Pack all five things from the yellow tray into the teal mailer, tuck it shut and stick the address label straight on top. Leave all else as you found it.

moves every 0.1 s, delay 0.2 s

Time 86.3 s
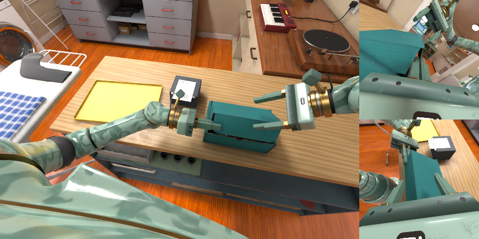C555 R551598323429565527518480596076e620567243 L529610319598501482484450415003e412604292 E522556

R496515500500500500496
R500508500
R500503499501500500496 L500500500501500500510
L500500500501500500508
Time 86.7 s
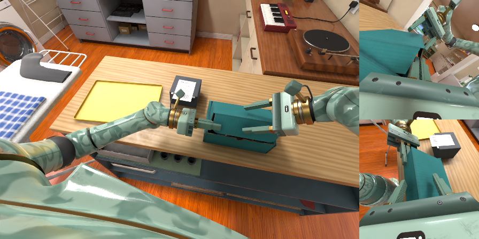C555 R547605323430565528520480596068e618571243 L529610319598501482484450415003e412604292 E522556

R500500499500500499497
hold
L498500500
L490499501
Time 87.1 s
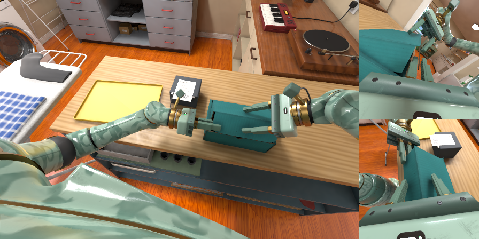C555 R547606323430565529520479596062e618572243 L529610319598501482484450415011e412604293 E522556

R501500501500500500500 L481499504
L472499510501500502500
L469498517503501505500
L480497524505501510500
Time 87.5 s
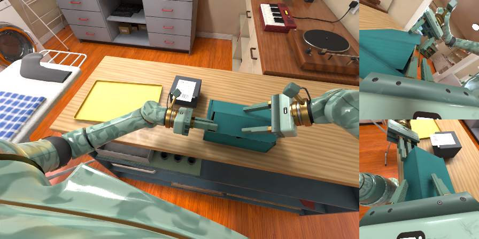C555 R547606323430565529520479596062e618571243 L525610320598501482485451414011e409603292 E522556

L494496531508501513500
L501495535510502515500
L501495536510502516540
L501495536510501517500
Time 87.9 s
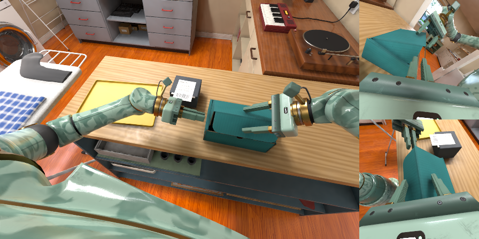C555 R547606323430565528520480596061e619571243 L516609329597515481490455411011e403595299 E522556

L501495535510501517500
L504496534510501516500
L508497533510501516500
L515500530510501516500
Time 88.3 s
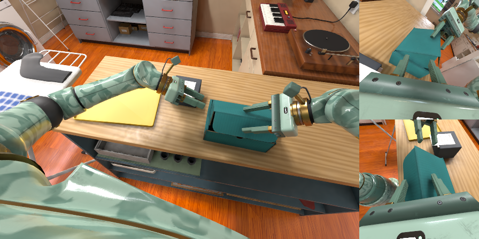C555 R547606323430565528520480596061e618571243 L517606346589542483497468405051e409581316 E522556

L523504526509501516500
L534509520509501515500
L543513516509501515500
L549515513509501514500
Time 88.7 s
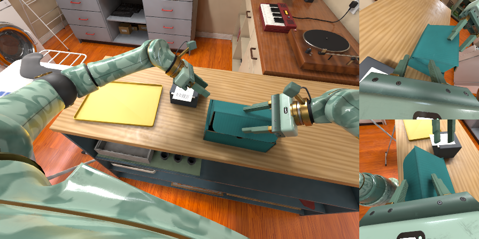C555 R547606323430565528520480596061e618571243 L523607357578561488501479402051e419575324 E522556

L550515511509501514500
L548515510509501513500
L546515509508500512500
L538517503506500509500
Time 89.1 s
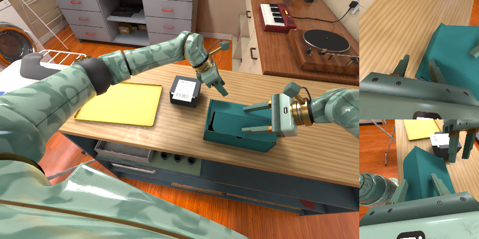C555 R547606323430565528520480596061e618571243 L542613363564577495502491400051e444569330 E522556

L528519496503500505500
L518519491
L511516488501500500500
L504510486
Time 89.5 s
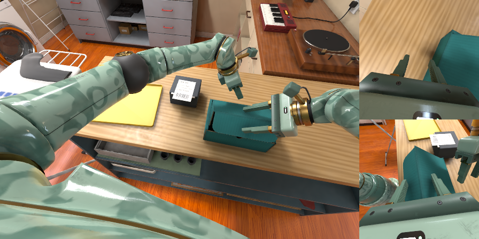C555 R547606323430565528520480596061e618571243 L557620365552585501502500400051e468565326 E522556

R499500500501500500496 L499504486
R500501500505500499500 L498501492
R500502500508500498496
R500502501510501497500
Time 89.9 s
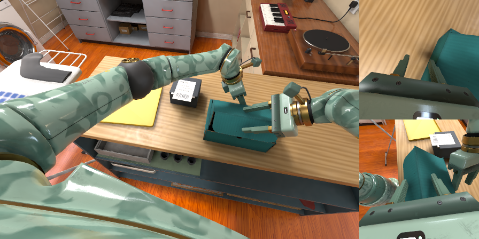C555 R547606323430565529520479596058e619572242 L560624360552585502502501400050e468568325 E522556

R500501501511501497496 L500500497
R500501502512500498500
R500501502511500498496e502503491
R500501502511500497500
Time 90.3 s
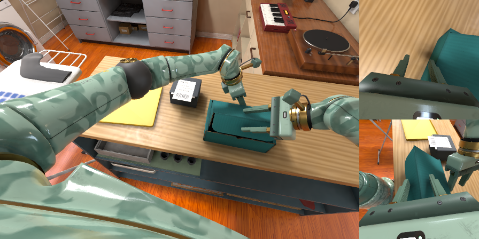C555 R547606323432563537519467592051e619573239 L560624360552585502502501400050e467568325 E522556

R500501502511500497496
hold
hold
hold
